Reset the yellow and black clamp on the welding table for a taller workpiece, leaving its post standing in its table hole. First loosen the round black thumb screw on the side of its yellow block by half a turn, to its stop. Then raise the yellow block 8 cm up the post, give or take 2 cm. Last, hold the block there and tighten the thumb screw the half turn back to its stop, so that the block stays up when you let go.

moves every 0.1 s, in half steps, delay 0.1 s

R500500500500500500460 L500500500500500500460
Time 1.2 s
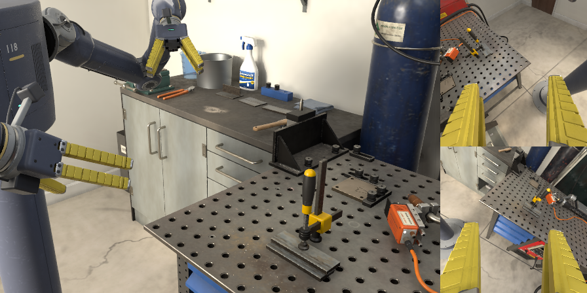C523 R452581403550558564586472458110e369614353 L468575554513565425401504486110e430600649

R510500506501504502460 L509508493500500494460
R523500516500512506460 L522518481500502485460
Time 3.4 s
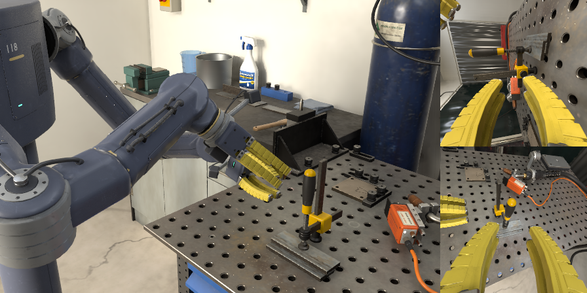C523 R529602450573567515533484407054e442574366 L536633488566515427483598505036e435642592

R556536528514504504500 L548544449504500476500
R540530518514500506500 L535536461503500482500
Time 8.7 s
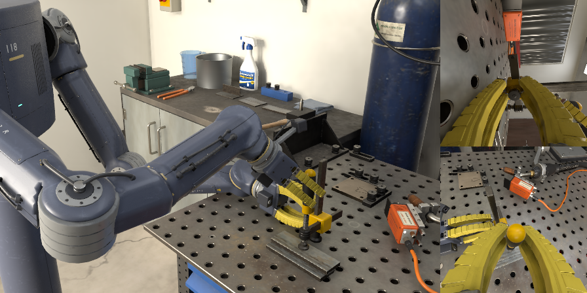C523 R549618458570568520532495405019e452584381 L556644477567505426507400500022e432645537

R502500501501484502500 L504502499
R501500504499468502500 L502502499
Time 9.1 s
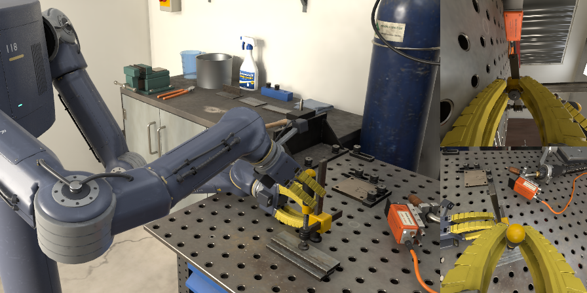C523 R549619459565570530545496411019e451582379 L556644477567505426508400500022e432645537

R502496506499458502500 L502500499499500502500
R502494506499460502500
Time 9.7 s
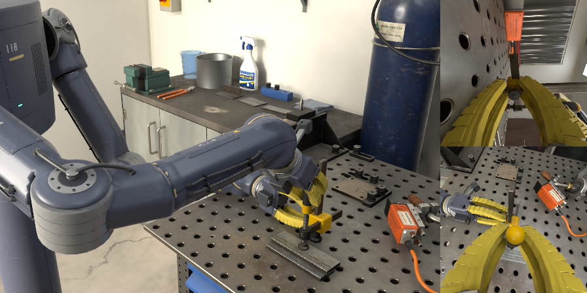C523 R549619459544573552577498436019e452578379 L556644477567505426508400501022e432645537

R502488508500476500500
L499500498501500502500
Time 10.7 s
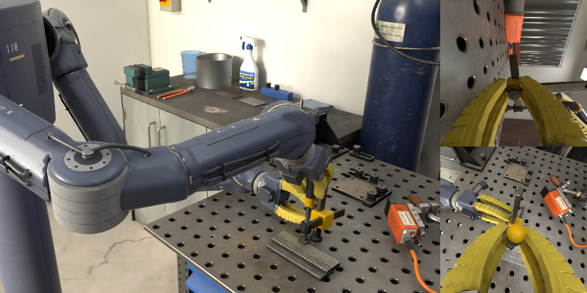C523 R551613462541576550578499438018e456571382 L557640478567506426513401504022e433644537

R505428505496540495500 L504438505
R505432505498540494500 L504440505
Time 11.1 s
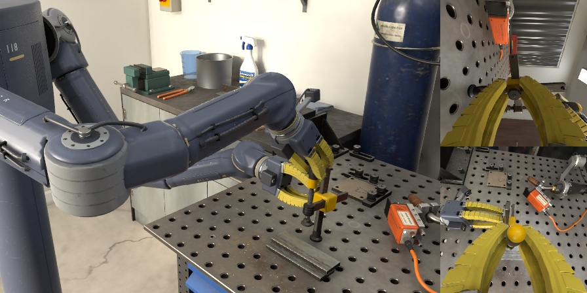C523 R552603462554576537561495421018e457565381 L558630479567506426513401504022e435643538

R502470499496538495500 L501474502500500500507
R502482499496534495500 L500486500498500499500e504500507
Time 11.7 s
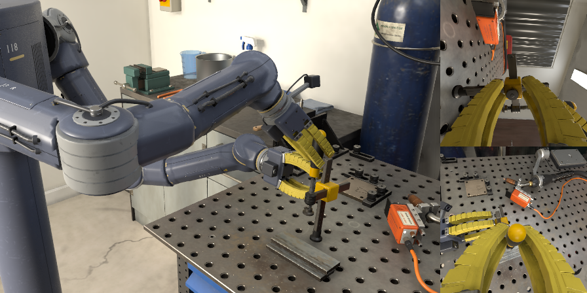C523 R552598462565574517535491407018e460560385 L559624480568499426511401511031e436643538

R498492501
hold
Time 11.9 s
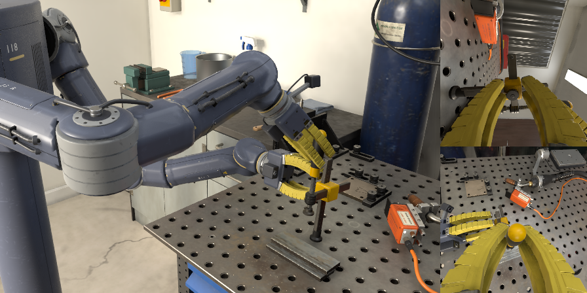C523 R553598462565574517534492407018e460560385 L559624480568496426511402515031e435643537

L500500500500500500470
hold
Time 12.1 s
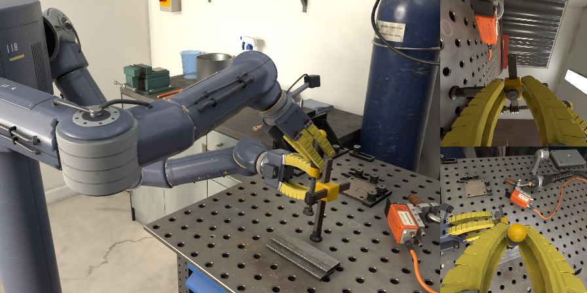C523 R552598462565574517534492406018e460560385 L559624480568496426511402515029e435643537

hold
hold
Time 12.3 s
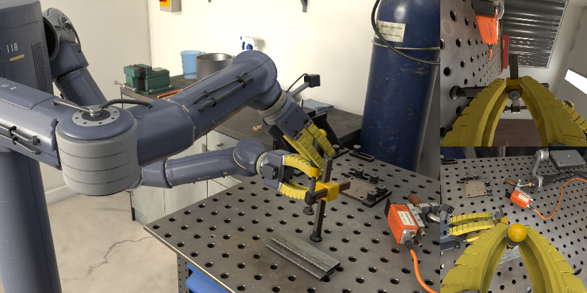C523 R552597462565574517534492406018e460560385 L559624480568496426511402515023e435643537

hold
hold
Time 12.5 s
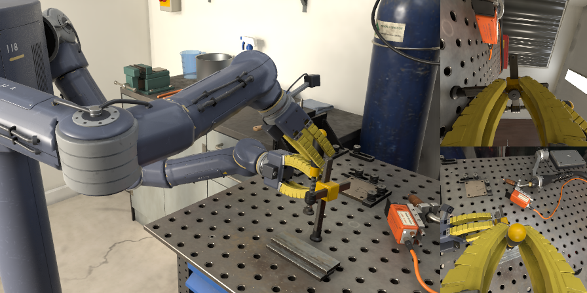C523 R553597462565574517534492406018e460560385 L559624480567496426511402515022e435643538

L500496500511498487500
L500496500525498472500
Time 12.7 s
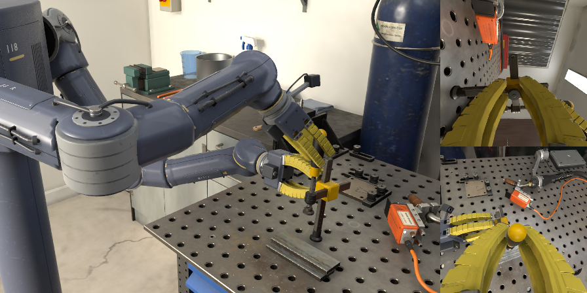C523 R553597462565574517534492406018e460560385 L559624480567496426511402515022e435643538

L500494500538498458500
L500492500548498449500
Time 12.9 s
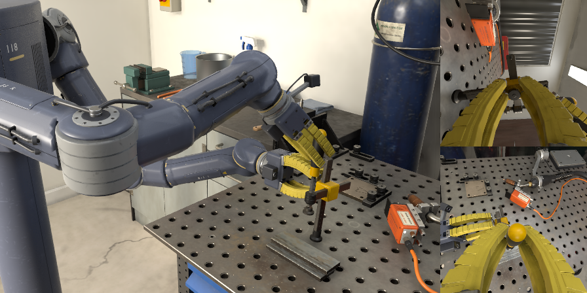C523 R552597462565574517534492406018e460560385 L559624480568496426498400503022e436643541

L499490498554496441500
L497490497559496436500
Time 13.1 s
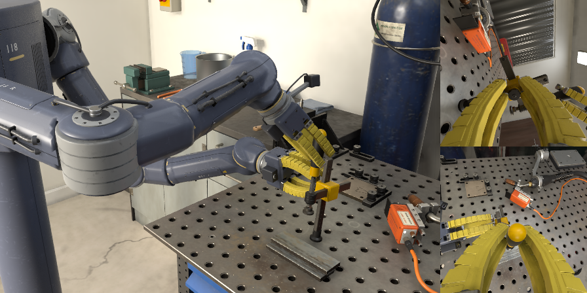C523 R552597462565574517534492406018e460560385 L559623480568497426484402489022e437643544

L495490497560498433500
L495490495560498433500
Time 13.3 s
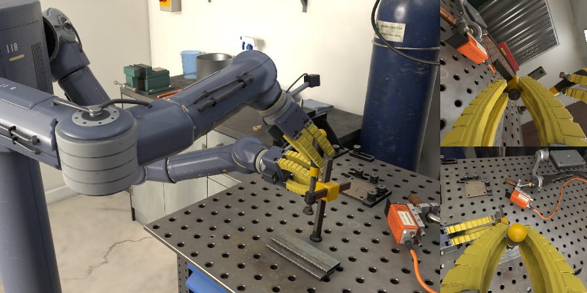C523 R552597462565574517534492406018e460560385 L559622480568497427463412469022e438643548

L494492493561498435500
L492492494561496435500
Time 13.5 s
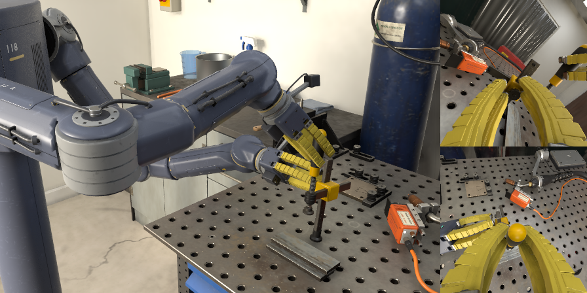C523 R552597462565574517534492406018e460560385 L558621479568496427444433452022e440643554

L492494492560498433500
L492496492560498433500
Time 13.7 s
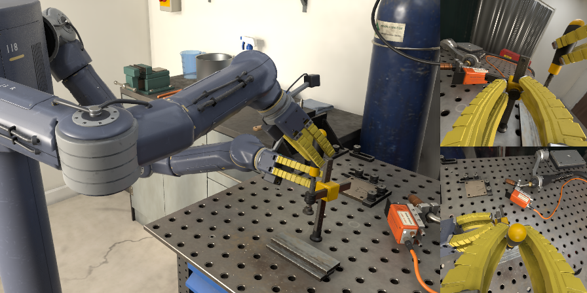C523 R552597462565574517534491406018e460560385 L557620478568497427432459438022e442642559

L492498492561498435500
L492500492561498435500
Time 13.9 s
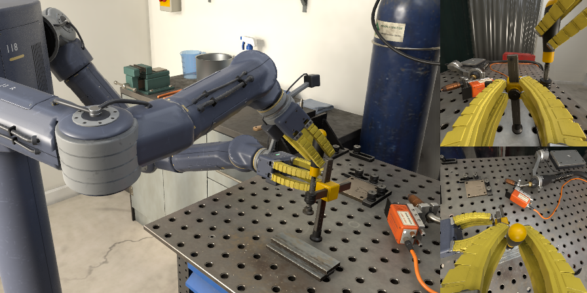C523 R552597462565574517534491406018e460560385 L556620478568496427427491432022e444641565

L492500492561498435500
L492502492561498435500
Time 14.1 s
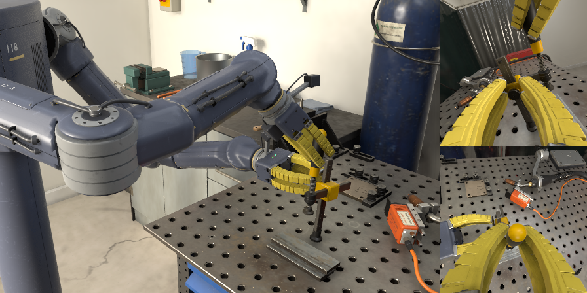C523 R552597462565574517534491406018e460560385 L556620477568496427429523433022e446639569

L492504492561498435500
L492506492559498436500
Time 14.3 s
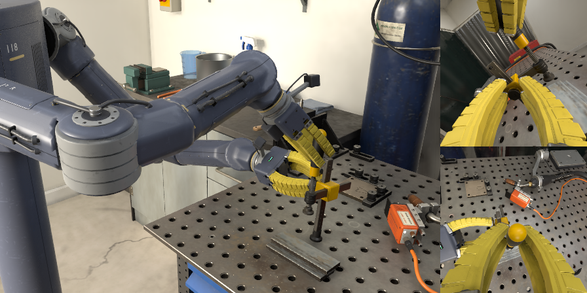C523 R552597462565574517534491406018e460560385 L555621476568497427439553441022e449637573

L494506493555498439500
L494506493553498444500
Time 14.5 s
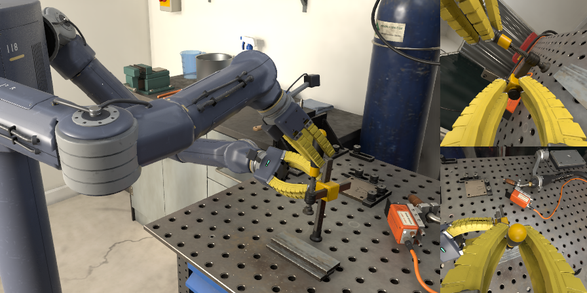C523 R552597462565574517534491407018e460560385 L554621476568496427455577455022e450635576

L495506495547498451500e500500500
L497506497538498458500e494506493
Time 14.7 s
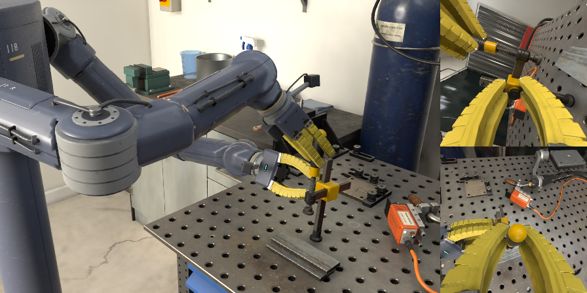C523 R552597462565574517534491407018e460560385 L554622475568496427474592471022e451634578

L497504497528498467500
L497504497519498478500
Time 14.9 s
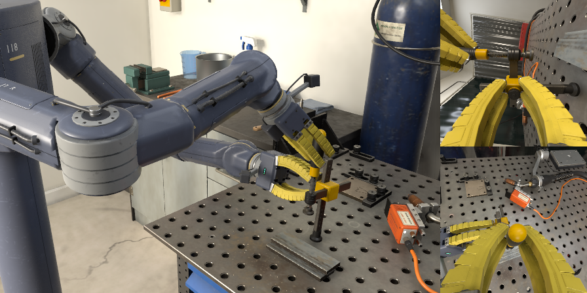C523 R552597462565574517534491407018e460560385 L554623475568497427489598485022e451634577

L497502497511500488500
hold
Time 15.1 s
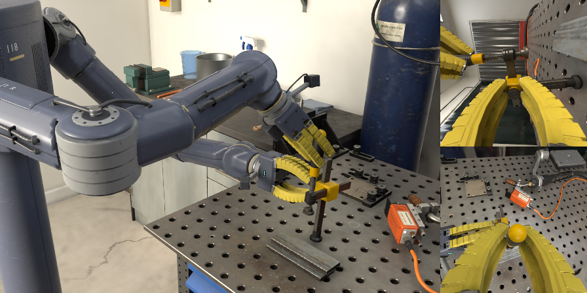C523 R552597462565574517534491407018e460560385 L554623475568496427498600493021e451634577

hold
R495496497503500497500 L495500495502500499519
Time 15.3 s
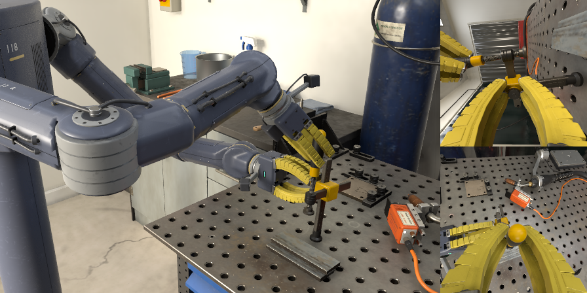C523 R552597462565574517535491407018e460560385 L554623475568496427500600495021e451634578

R490500493505500495500 L492500492503500497500
R483506484508500492500 L486502487506500492500e488512487
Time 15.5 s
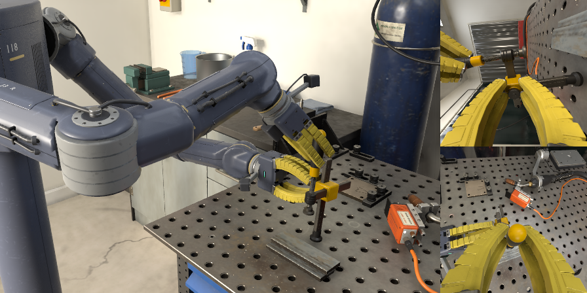C523 R552597462565574518535492407018e460561384 L554623475568497427500600496021e451634578

R480516481511500488534 L484502488508500492500e485516485
R479518479513500488500 L482500488508500492500e482516488
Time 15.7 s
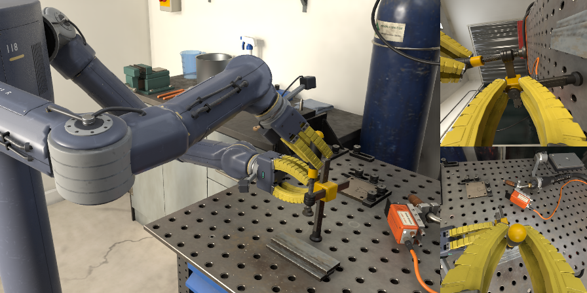C523 R551598461568571519534493406018e458563381 L553624474568497427503600498021e450635577

R480518481510500491500 L483502499506500492500e482516495
R488516489505500495500 L480504510e476518505
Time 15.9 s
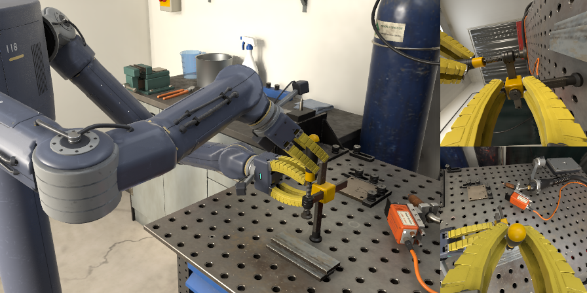C523 R549599458571566523534496406019e454567377 L551623473568497426507600501040e449636575

L477502521502500499523e475516515
R498504501 L473496530e472516525
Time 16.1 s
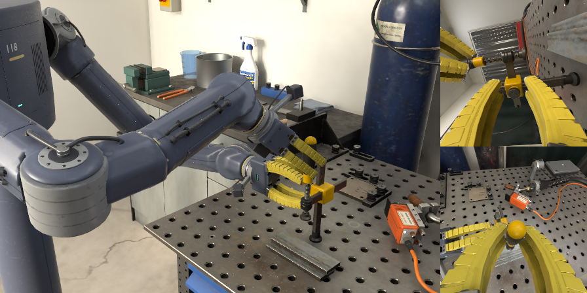C523 R547600457573564524534497406030e451570375 L549624474568496426509600503042e446638576

R493498498501502502527 L469492536
R481486493 L465490539
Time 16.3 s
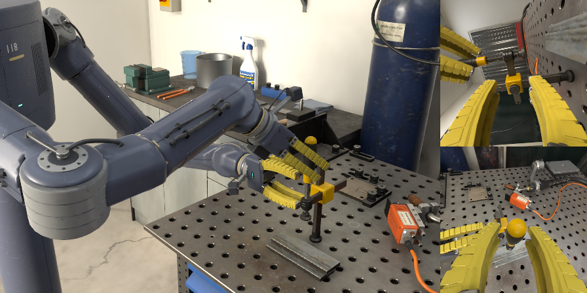C523 R547600457573564524534497406053e451570375 L546623477568497426508600504064e443640578

R466470489 L463490539
R445452482 L467490536
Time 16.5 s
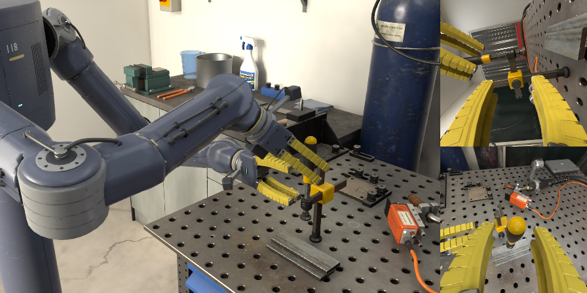C523 R545599457573564524533497406071e451569374 L542622481568497426508600504066e440642581

R431442478 L470490533
R433442477 L477492523
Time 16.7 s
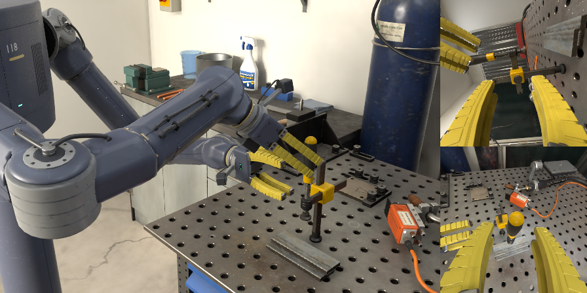C523 R538593454573564524533497406071e446565368 L538621485568497426508600504066e435644586

R445452482 L484496517
R468472490
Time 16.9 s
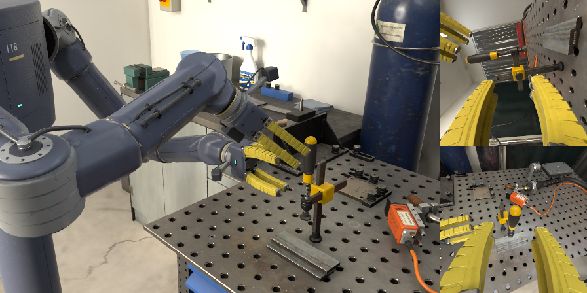C523 R531587452573564524533497406071e443562364 L535620488568497426508600504066e434644588

hold
R500502500
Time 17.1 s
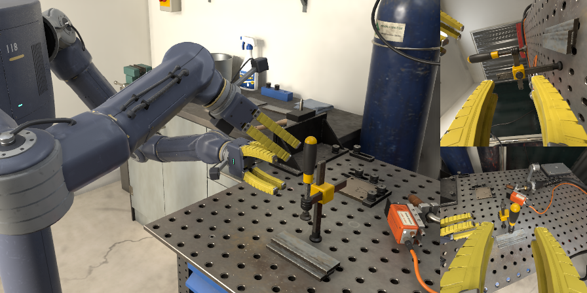C523 R529585451573564524533497406071e442561364 L535620488568497426508600504066e433644588

hold
hold
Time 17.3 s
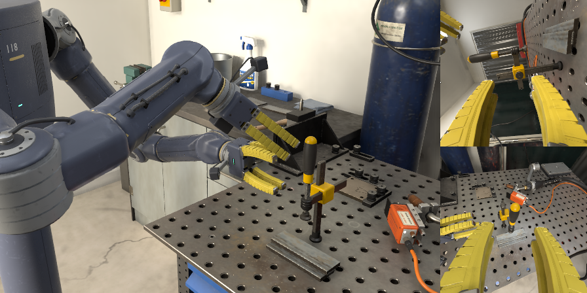C523 R529585451573564524533497406071e442561364 L535620488568497426508600503066e433644588

hold
hold
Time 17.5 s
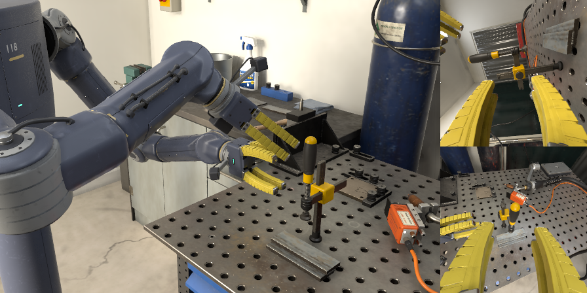C523 R529585451573564524533497406071e442561364 L535620488568497426508600503066e433644588

hold
hold
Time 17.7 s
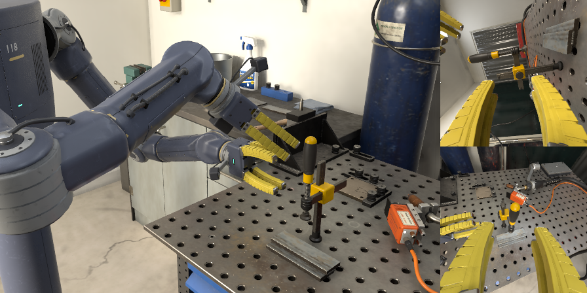C523 R529585451573564524533497406071e442561364 L535620488568497426508600503066e433644588

hold
hold
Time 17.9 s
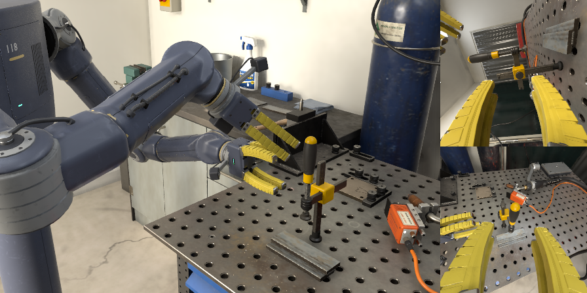C523 R529585451573564524533497406071e442561364 L535620488568497426508600503066e433644588

hold
hold
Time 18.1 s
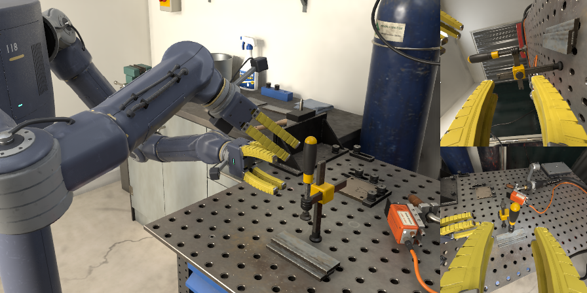C523 R529585451573564524533497406071e442561364 L535620488568497426508600503066e433644588

done
